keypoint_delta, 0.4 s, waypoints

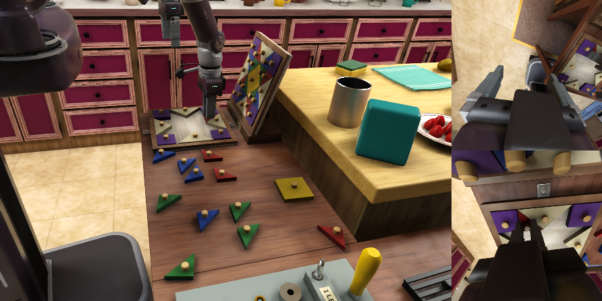R -30 469 917, 0 100 0, 34 0 -94, 18. L -174 306 1135, 1 100 0, 42 0 -91, 94. Base. Camera 502, 3 55 83, 100 -5 0

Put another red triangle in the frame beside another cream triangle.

R500472489500500501499500501 L500500500 B500500500
